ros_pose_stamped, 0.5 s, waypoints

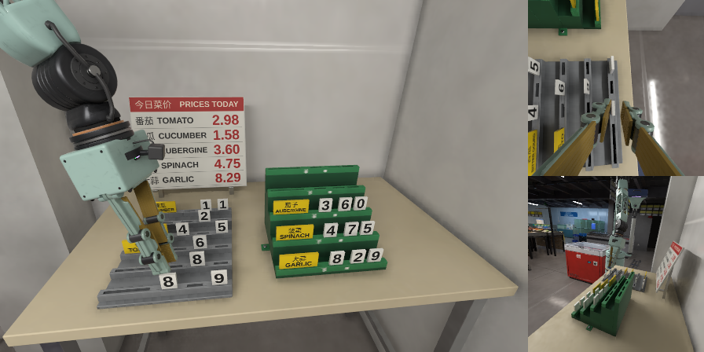R 635 199 97, 26 -10 -96, -19 -98 5, 22. Base. Camera 783 -219 456, 11 90 -41, 99 -12 1
pose: {position: {x: 0.6354, y: 0.1990, z: 0.0971}, orientation: {x: 0.986, y: -0.088, z: 0.134, w: 0.040}}
gripper: {position: 0.0220}
base: {forward: 0.0000, left: 0.0000, turn_left: 0.000}

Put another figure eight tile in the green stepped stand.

pose: {position: {x: 0.6351, y: 0.1984, z: 0.0646}, orientation: {x: 0.990, y: 0.000, z: 0.140, w: 0.000}}
base: {forward: 0.0001, left: 0.0000, turn_left: 0.000}
